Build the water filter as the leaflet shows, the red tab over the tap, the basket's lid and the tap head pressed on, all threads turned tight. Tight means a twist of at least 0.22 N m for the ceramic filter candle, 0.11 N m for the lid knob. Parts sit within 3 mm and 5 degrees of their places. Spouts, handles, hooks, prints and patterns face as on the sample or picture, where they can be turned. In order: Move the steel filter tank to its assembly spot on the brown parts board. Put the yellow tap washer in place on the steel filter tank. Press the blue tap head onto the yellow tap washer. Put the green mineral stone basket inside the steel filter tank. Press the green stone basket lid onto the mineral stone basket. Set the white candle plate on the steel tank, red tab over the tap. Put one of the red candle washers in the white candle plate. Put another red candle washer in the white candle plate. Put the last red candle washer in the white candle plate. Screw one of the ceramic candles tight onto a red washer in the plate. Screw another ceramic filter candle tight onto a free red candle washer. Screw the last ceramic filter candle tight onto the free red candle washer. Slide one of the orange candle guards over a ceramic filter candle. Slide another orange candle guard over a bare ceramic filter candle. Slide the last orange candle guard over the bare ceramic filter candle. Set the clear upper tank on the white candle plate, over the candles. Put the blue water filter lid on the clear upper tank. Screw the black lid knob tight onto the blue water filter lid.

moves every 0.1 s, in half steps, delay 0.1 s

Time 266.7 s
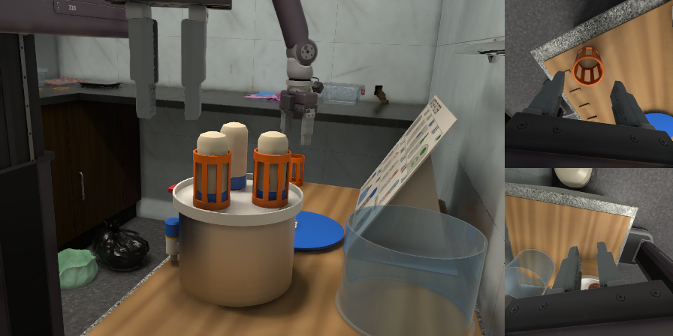C515 R484512338500600500400500497026e447407372 L534559537500600499560499420067e500442527

L498504500502500498500
hold
hold
L498500500
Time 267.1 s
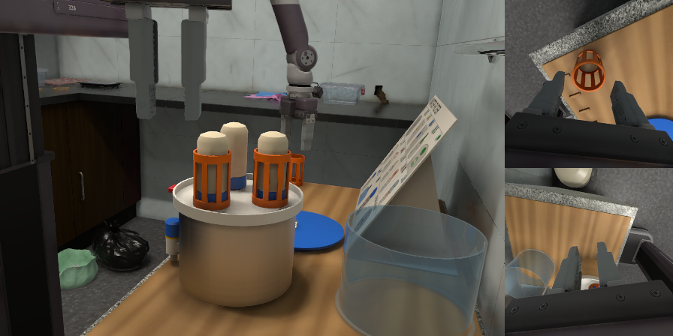C515 R484513337500600500400500497026e447407372 L534562537501600500561500421067e500444527

hold
L498506500
L498516500
L498534500
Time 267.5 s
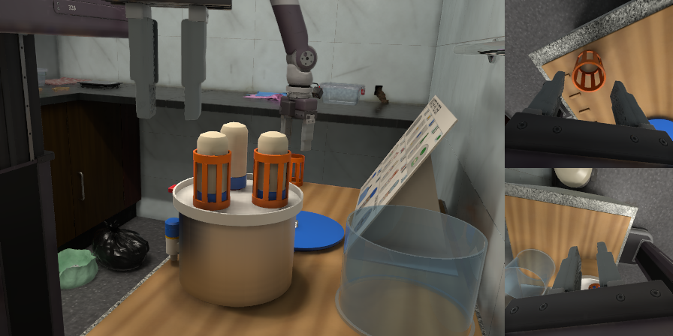C515 R484513337500600500400500497026e447407372 L534562537501600500561500421067e500445527

L498554500
L498558500
L498544500
L498524500
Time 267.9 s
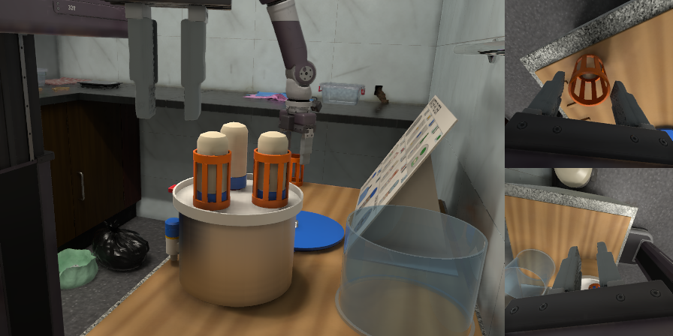C515 R484513337500600500400500497026e447407372 L534572537500600500561500421067e501455527

hold
L498500500
hold
L498498500500500500483
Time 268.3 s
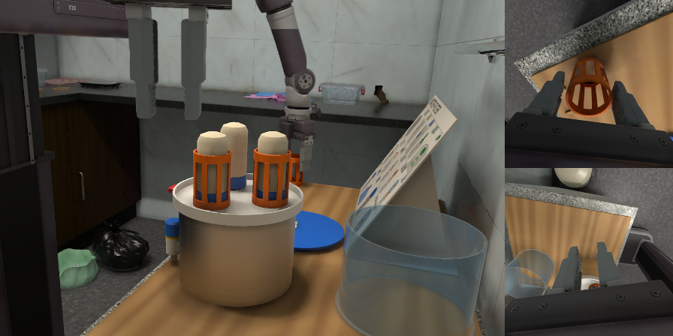C515 R484513337500600500400500497026e447407372 L534576537501600500561500421067e501458527

hold
hold
hold
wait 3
L498498498
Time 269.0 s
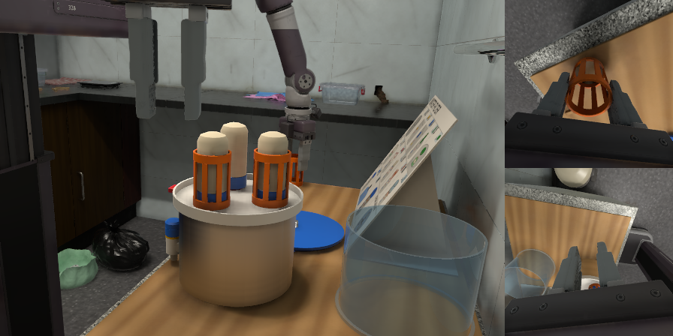C515 R484513337500600500400500497026e447407372 L534576537501600500561500421054e501458527

hold
L498498498
hold
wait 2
L498486500
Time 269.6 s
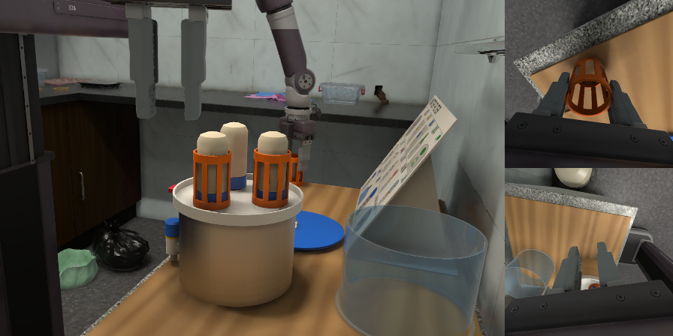C515 R484513337500600500400500497026e447407372 L534576537501600500561500421054e501458527

L498468498
L495444486
L488424471500498500500
L479422447
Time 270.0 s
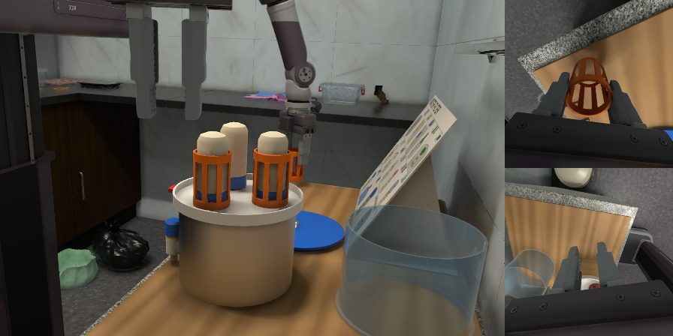C515 R485513338500600500400500497026e447407372 L534570536501600500561500421054e501452526

L471432424500498502500
L468442408
L466448404498498502500
L466450404
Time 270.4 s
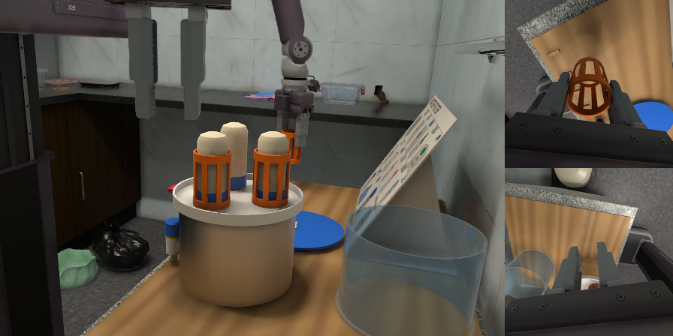C515 R484513337500600500400500497026e447407372 L529556521501600501562500422054e500435516

L464450404498498502500
L464450402498498502500
L466450402498496500500
L466452404
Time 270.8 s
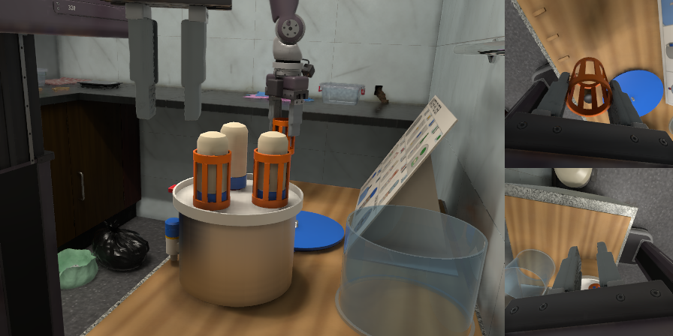C515 R484513337500600500400500497026e447407372 L522545500501600501563500422054e495423501

L466452404
L466452404498498502500
L466450404
L466450404498498502500
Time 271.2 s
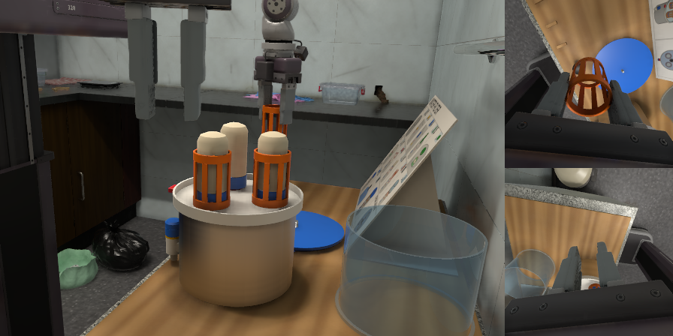C515 R484513337500600500400500497026e447407372 L515535480501600501565500424054e488414487

L466450402
L466452402498498502500
L466452404
L466450404498498500500
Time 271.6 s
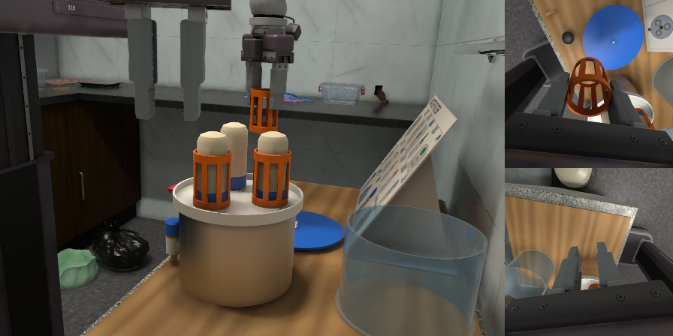C515 R484513337500600500400500497026e447407372 L508525459501600501566500425054e479406476

L466450404498498500500
L466450404
L466454404498498502500
L468466408
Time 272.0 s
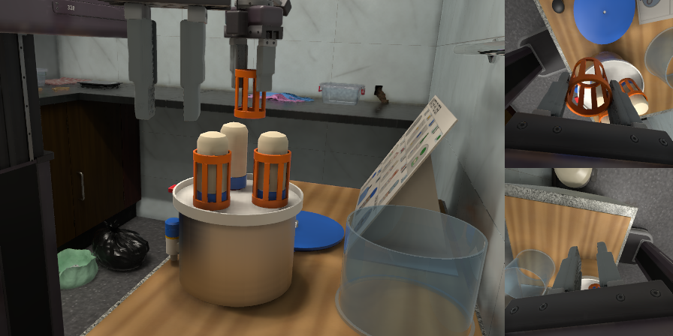C515 R484513337500600500400500497026e447407372 L501514438501600500567499425054e470402467

L473480420500498500500
L483502451498498500500
L493518480498498500500
L498516498
